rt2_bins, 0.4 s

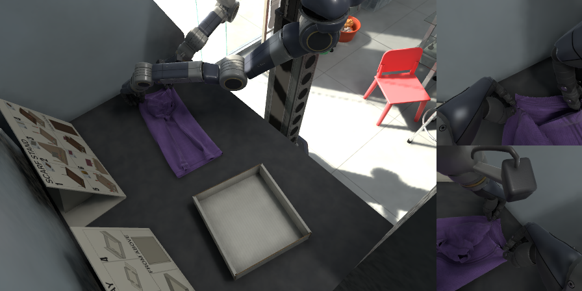R 336 -256 796, 23 14 -96, 53 -85 0, 0, tips 15 39 125, 21 51 126, 4 51 126, -13 47 122, -28 49 109. L 459 -288 777, -3 0 -100, -22 98 0, 0, tips 15 -37 125, 21 -51 126, 5 -49 125, -13 -47 121, -28 -49 110. Base. Camera 772 646 1738, -34 -47 -82, -77 64 -4

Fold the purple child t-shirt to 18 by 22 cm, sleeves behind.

0 129 127 130 127 129 130 255 128 128 128 128 128 128 128 128 128 128 128 128 128 128 128 129 129 132 127 129 126 255 128 125 125 128 130 127 128 129 127 128 128 128 128 128 128 128 128 128
